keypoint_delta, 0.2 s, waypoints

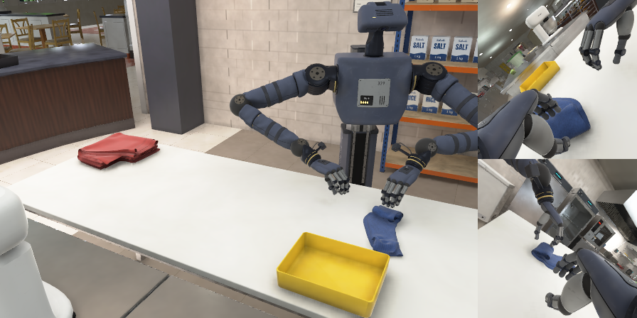R 348 726 1321, 31 88 -35, 58 -47 -66, 38, tips 15 20 124, 21 73 126, 4 73 125, -13 74 122, -28 76 109. L 506 725 1231, -20 97 -14, 78 25 57, 47, tips 15 -16 124, 21 -78 125, 4 -78 125, -12 -78 122, -28 -81 110. Base. Camera 783, -1 41 91, 100 4 0

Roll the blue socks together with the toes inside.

R500500500502498497497502503t500500500i500500500m500500500l500500500 L502514502499501499492495496t500500500i500501500m500499500l500500500 B500500500
